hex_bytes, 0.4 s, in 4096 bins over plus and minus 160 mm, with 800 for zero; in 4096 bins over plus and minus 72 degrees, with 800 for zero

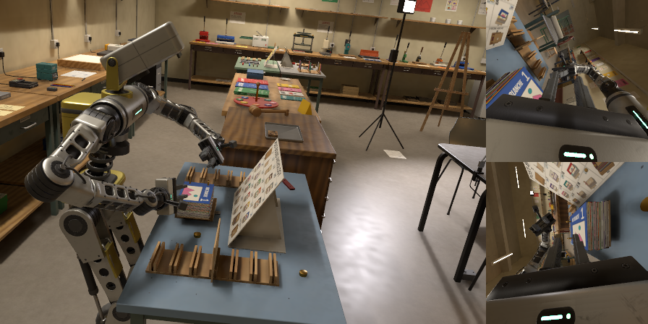R -141 589 1260, 43 19 88, 13 95 -27, 22. L -79 528 1412, -10 -1 -99, -58 -81 7, 30. Base. Camera 742, 3 35 94, 100 -10 0

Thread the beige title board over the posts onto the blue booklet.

9BF89070374063A5F3CBA800800800800800800B90800800800
